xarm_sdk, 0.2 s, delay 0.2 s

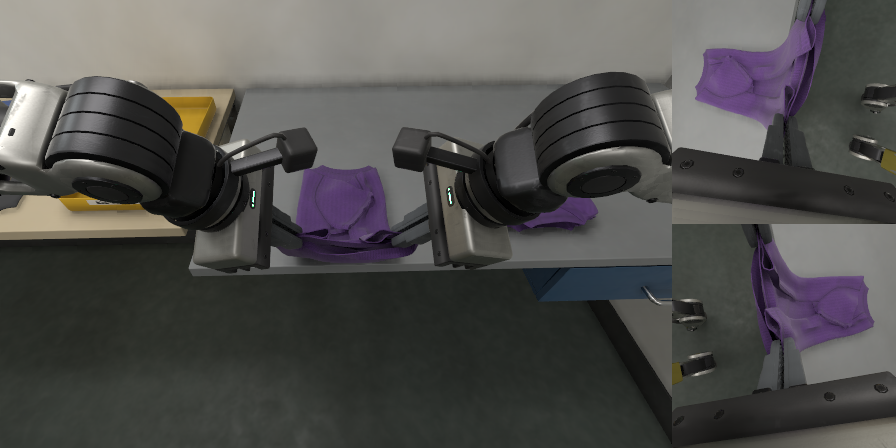R 363 -80 1004, 33 40 -86, 93 1 36, 3. L 360 54 1005, 34 -38 -86, -93 -3 -36, 4. Base. Head 0 49. Camera 118 0 1302, 66 0 -75, 0 -100 0
right.set_servo_cartesian([362.6, -80.1, 1003.8, 157.2, -21.4, 99.6])
right.set_gripper_position(24)
left.set_servo_cartesian([359.7, 54.2, 1004.7, -157.1, -21.4, -97.1])
left.set_gripper_position(32)
base.move(0.0, 0.0, 0.0)
head.move(0.0, 48.7)

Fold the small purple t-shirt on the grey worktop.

right.set_servo_cartesian([361.6, -80.5, 1004.1, 158.2, -21.5, 99.3])
right.set_gripper_position(5)
left.set_servo_cartesian([358.5, 53.3, 1004.7, -158.4, -21.7, -96.7])
left.set_gripper_position(6)
head.move(-0.1, 48.6)
